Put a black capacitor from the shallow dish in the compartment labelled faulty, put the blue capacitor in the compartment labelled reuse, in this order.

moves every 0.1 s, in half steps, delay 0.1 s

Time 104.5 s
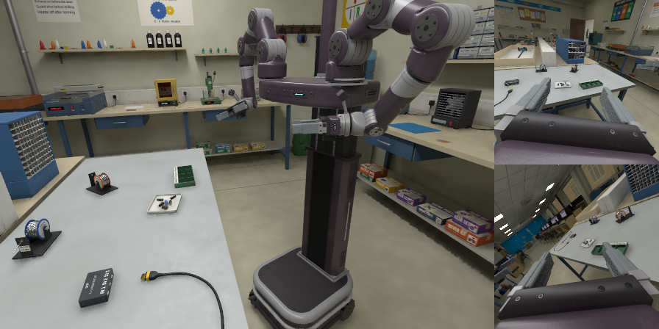C520 R478551550452507413422542546094e505479603 L537546451402507517518512598094e607483407

hold
B501503501
B503510505
B507520509
B510530514
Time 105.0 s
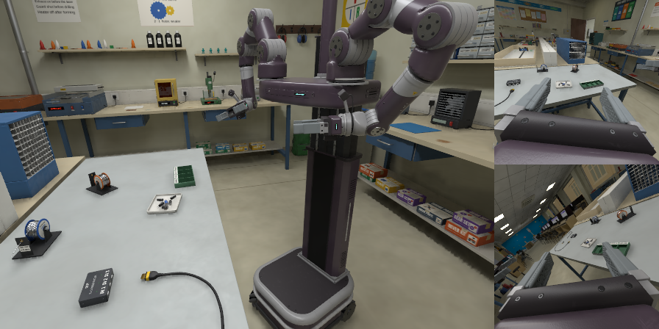C520 R479552546453507412421542545094e505479598 L539545447402508516517512598094e610483403

B513540518
L502502490 B515548522
B518555525
B519559527
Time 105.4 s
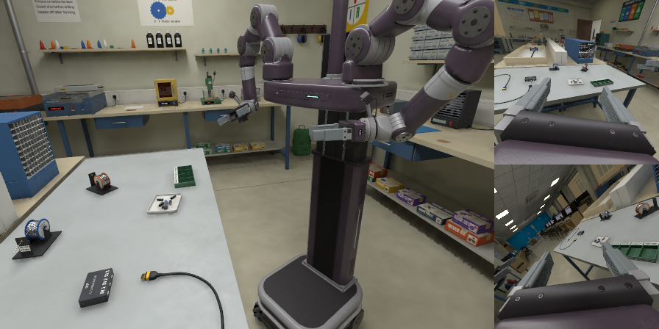C520 R484551519459507409418542540094e507479574 L550546424401507510510512599094e623483386

B520563529
R500498497 B520564529
B520565529
B519562528
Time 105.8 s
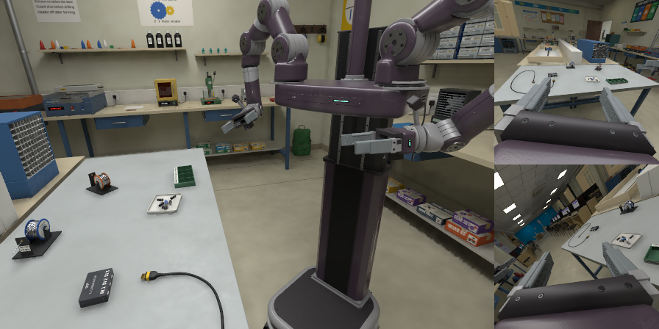C520 R493551484467507406415542533094e512479541 L568546396400507501502512599094e644483364

B518559527
B517554525
B515546521
B513538518
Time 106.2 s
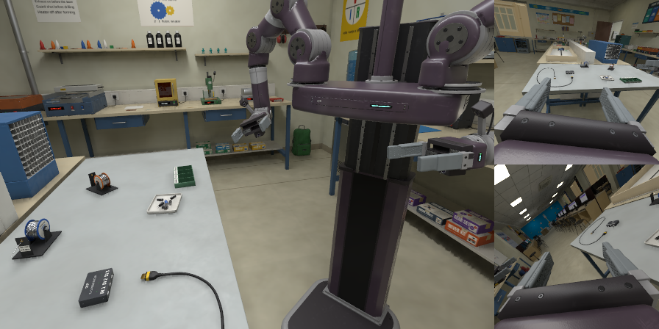C520 R504551455474507404413541527094e518479513 L585546372400507494495512599094e663483347

B510529514
B506519509
B503509504
hold
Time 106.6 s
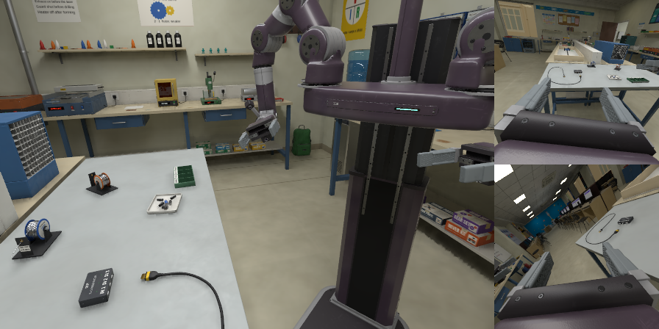C520 R509551444477507403412541524094e521479503 L592546364401507491492512599094e670483341

hold
hold
hold
hold
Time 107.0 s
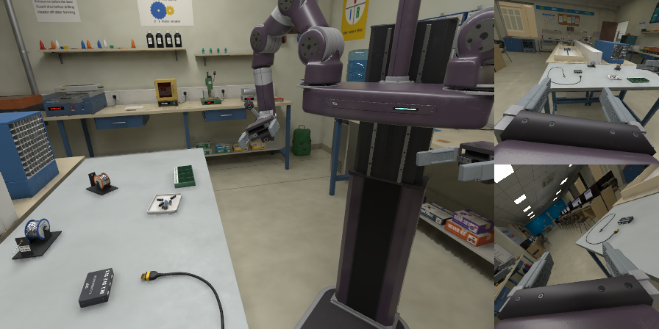C520 R508551445477507403412542524094e521479503 L591546365401507491492512599094e670483341

hold
hold
hold
R477512505506502495496
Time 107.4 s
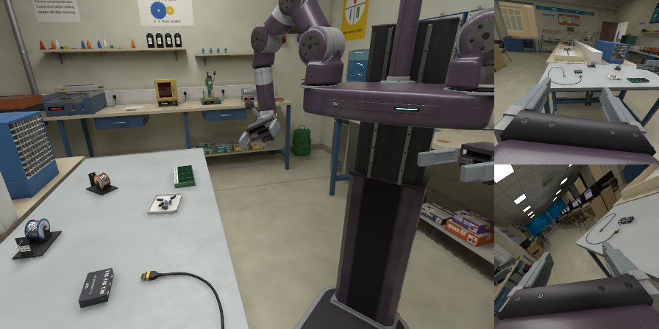C520 R508551444477507403412542524094e521479503 L592546364401507491492512599094e670483341

R451526509512502489490
R429538514519502485500
R413548518526504484494
R406552519532504484500
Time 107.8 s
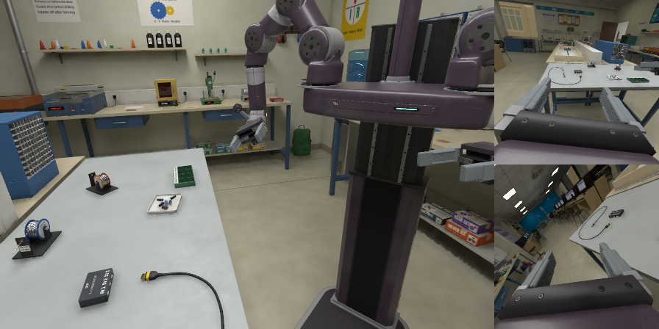C520 R494559447477522405417546531078e513479498 L592546364401507491492512599094e670483341

R406552519536502486494
R409552519537502490500
R411550519538502495495
R413548518540500499500
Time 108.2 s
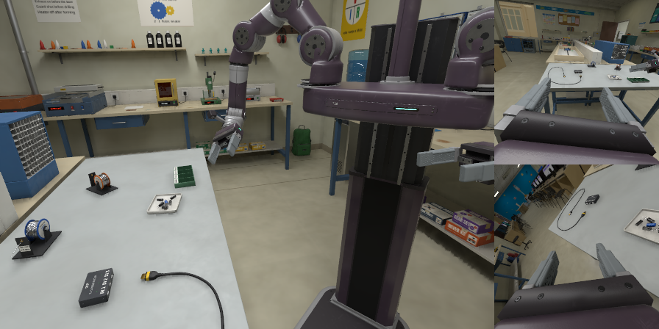C520 R475570451480547414420543543067e504477491 L592546364401507491492512599094e670483341

R417546516540498502497
R419544518541496506500
R420544516541496509500
R424544515538496511500
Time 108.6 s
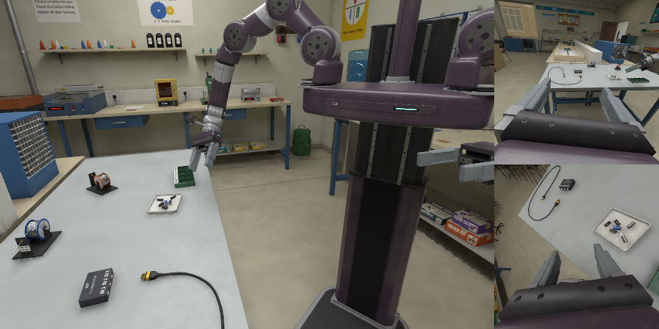C520 R455581455480570432417526550064e497479484 L591546364401508491492512599094e670483341

R430540515535494514500
R433536516535494517500
R440532514532494517500
R456524511523496514500
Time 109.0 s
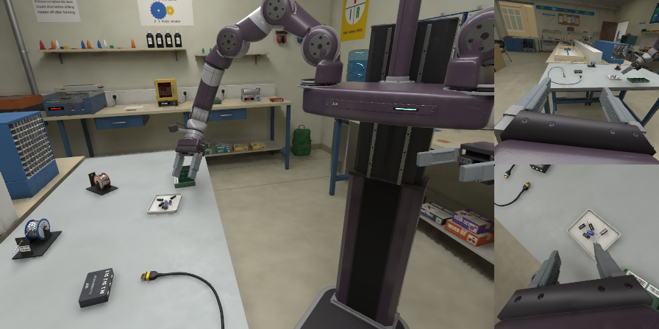C520 R443588457476581446414507550064e493483478 L591546364401508491492512599094e670483341

R471516507515498511500
R487508504
R496500501503500503500
hold
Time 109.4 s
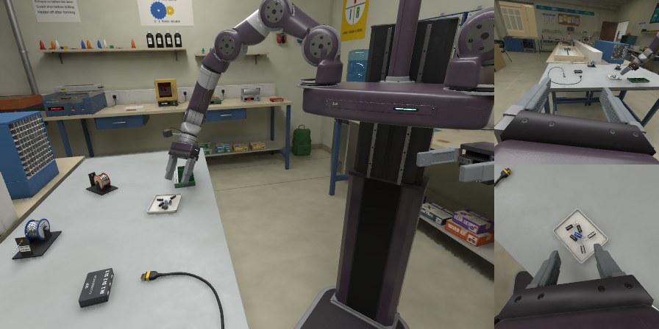C520 R439590458473583451413500549064e492485477 L591546364401508491492512599094e670483341

hold
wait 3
R503498503
hold
R503498500
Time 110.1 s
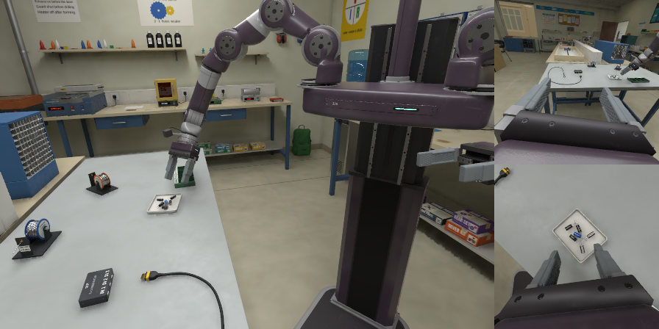C520 R439590458473583452413500549064e492485477 L591546364401507491492512599094e670483341

hold
hold
R492512494500498500467
R482526487500496500460
R478538482500494500460
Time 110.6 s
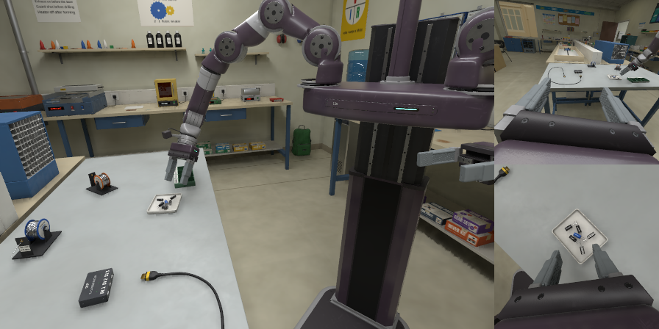C520 R437593457474583451412500548028e491488476 L592546364401507491492512599094e670483341

R478542482500494500500
R485536489
R494528497
R500520500
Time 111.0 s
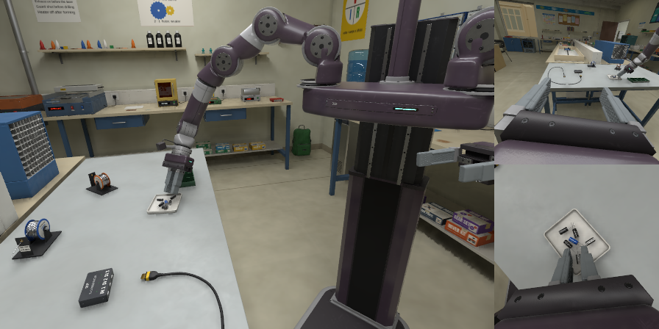C520 R434601454476583450411501545019e488498475 L591546364401508491492512599094e670483341

R501514501
hold
R503502500
R500500500
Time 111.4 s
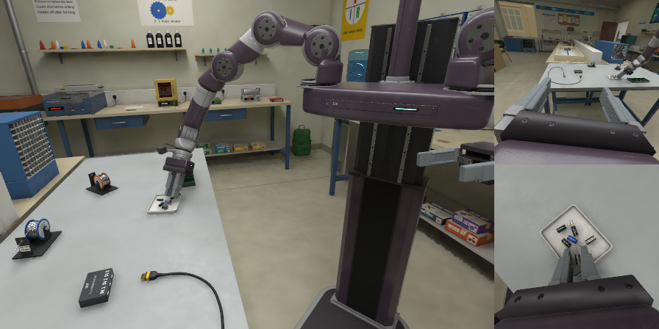C520 R434604454475583450411500545019e489500475 L591546364401508491492512599094e670483341

hold
hold
R503498500500500500489
hold
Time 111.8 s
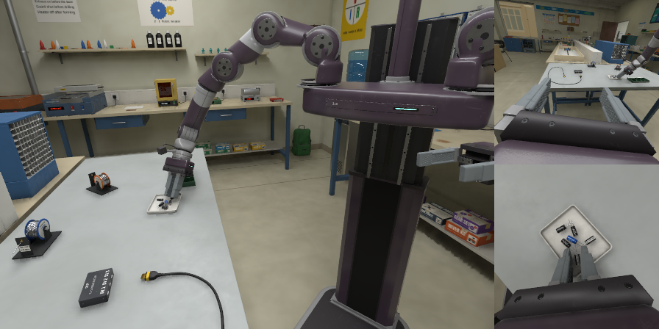C520 R434604454475583450411500545017e488500475 L591546364401508491492512599094e670483341

hold
hold
hold
R500498500500500500497
hold
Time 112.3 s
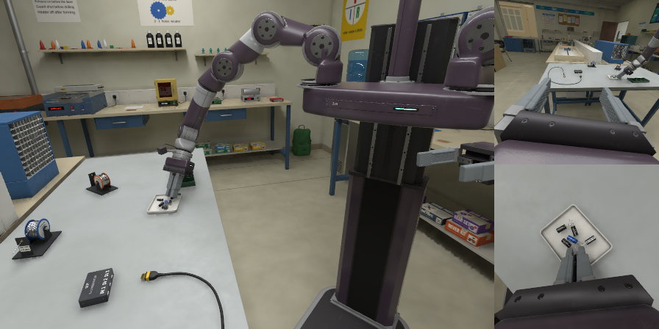C520 R434604454475583451411500545008e488500475 L591546364401508491492512599094e670483341

hold
hold
R505488506
R508476512
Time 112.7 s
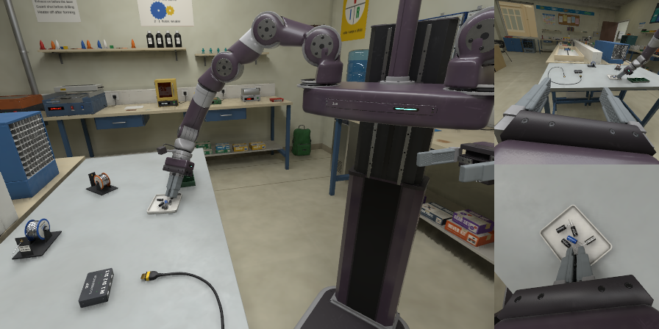C520 R434603455475583451411500545008e489499475 L591546364401508491492512599094e670483341

R509468516500504500500
R510464520500510500500
R510458534500520500500
R509456551500528500500
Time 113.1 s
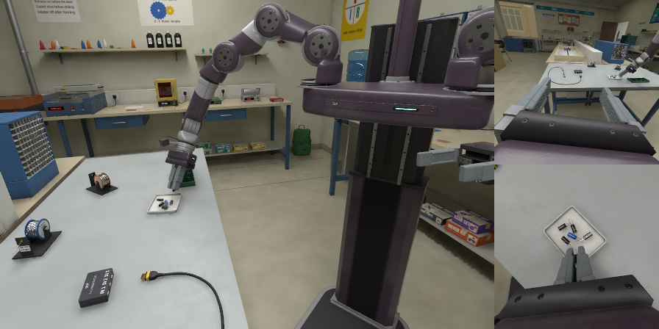C520 R436595460471583453415500553008e491490477 L591546364401507491492512599094e670483341

R506470565499532501500
R501490575499534501500
R497502579499534499500
R495506580500536500500
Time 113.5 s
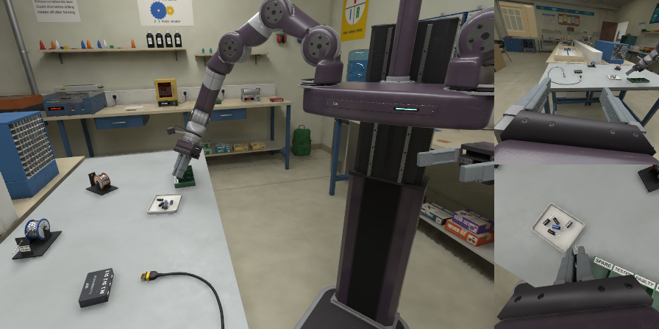C520 R436592475460582460430500572008e495487484 L592546364401507491492512599094e670483341

R497508579500536500500
R497508579501534501500
R497506582501534501500
R497506579500536500500
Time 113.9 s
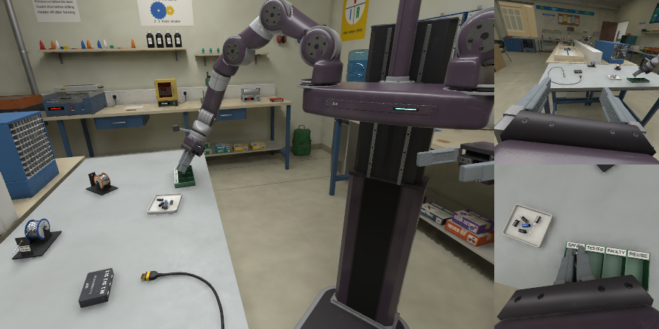C520 R435594493450582472451500587008e498489491 L591546364401508491492512599094e670483341

R495506575501534501500
R496506566501528501500
R499504550501522501500
R499500531501516501500
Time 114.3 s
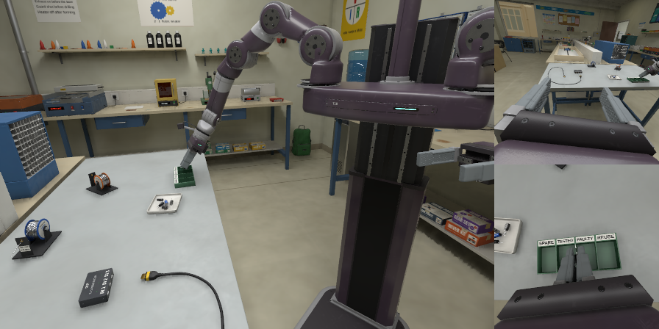C520 R435595507445582483471500596008e500492496 L591546365401508491492512599094e670483341

R501498516
hold
hold
hold
hold
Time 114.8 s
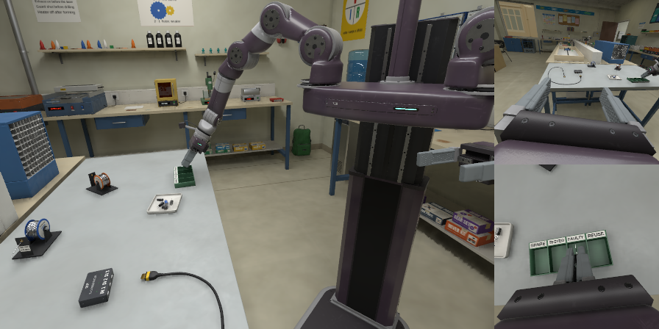C520 R435595509444582485474500597008e501492496 L591546364401507491492512599094e670483341

hold
R500498497
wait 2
R500498500
hold
R500502500
R499514501
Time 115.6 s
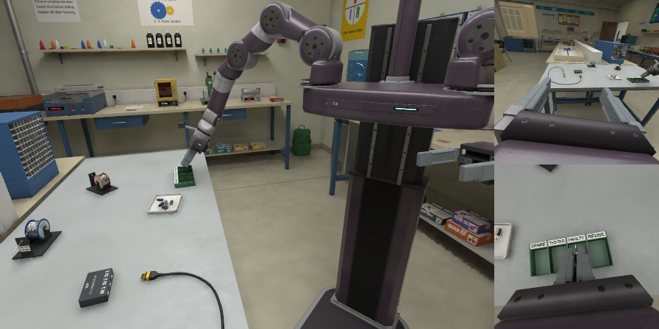C520 R434595509444582485474500597008e500492496 L591546364401507491492512599094e670483341

R497526503499502499500
R499530501
R500526500
R501520499
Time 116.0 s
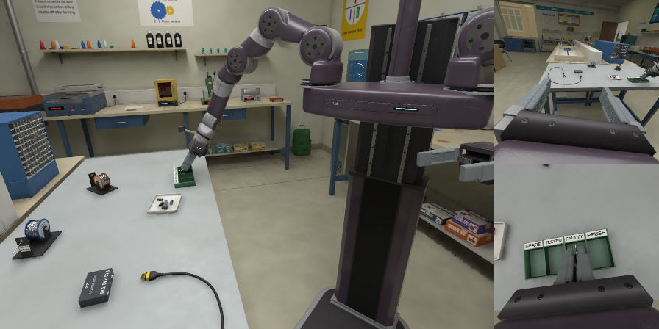C520 R434601509445582485475501597008e500498497 L591546364401508491492512599094e670483341

R503512500
R503506500
R500502500501500501504
hold
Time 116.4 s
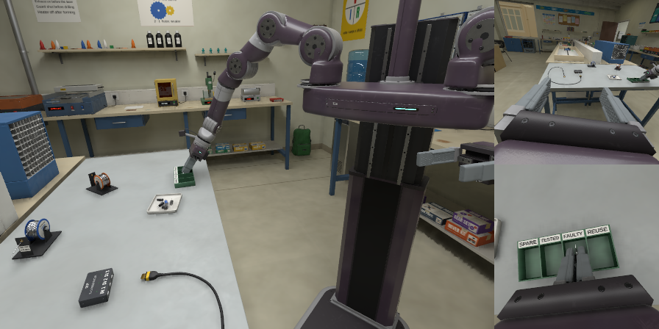C520 R434604509445582485475501597008e500500496 L591546364401507491492512599094e670483341

hold
hold
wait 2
R501482499
R501464499501502499500
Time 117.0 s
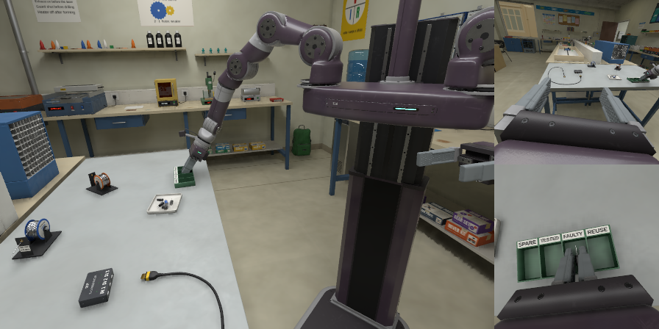C520 R434604509444582485475500597012e500499496 L591546364401507491492512599094e670483341

R500446497502510496500
R499438490502518493500
R497450473502526490500
R498470453500532489504
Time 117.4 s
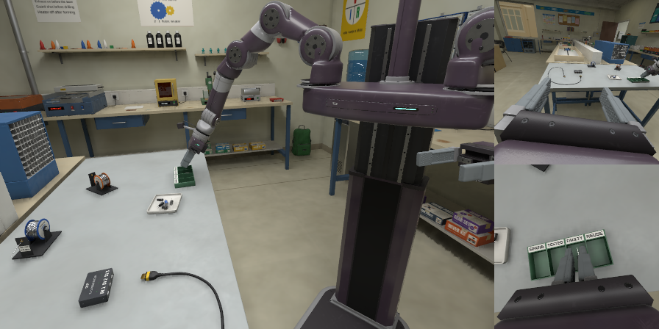C520 R434592508446584492484499599012e499486492 L591546365401507491492512599094e670483341

R498486442500536489500
R500498438500538489511
R498502436499538490500
R498504436499538493518
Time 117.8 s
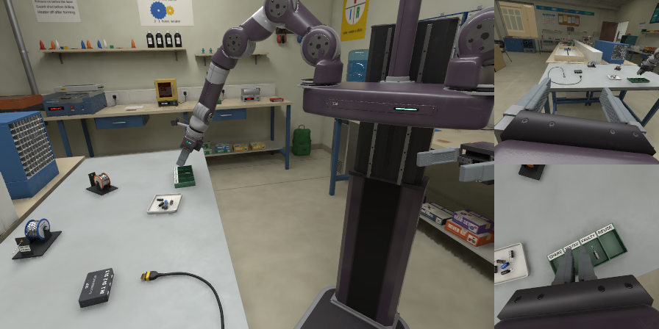C520 R433591495453588505512500599012e497482478 L591546364401507491492512599094e670483341

R500502438500536494500
R501502436500538494507
R500502435499538496500
R501504434499538499507
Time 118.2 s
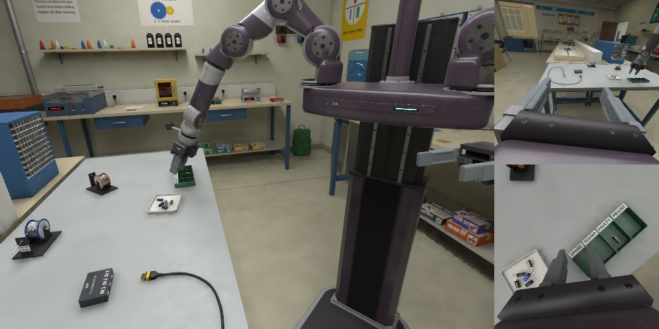C520 R433591480461590519542500591038e496484465 L591546364401507491492512599094e670483341

R501502436500538500500
R501502436501538501507
R501502436501538501500
R501502436503536503508
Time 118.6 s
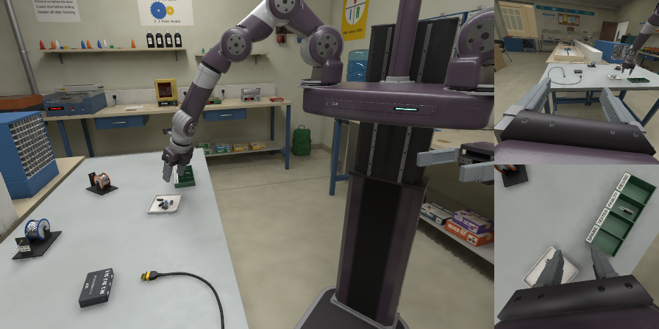C520 R432592467466590528564500577052e496487453 L591546364401508491492512599094e670483341

R501502436504536504500
R501500436504536504504
R501500439506536503500
R502502446507532505500
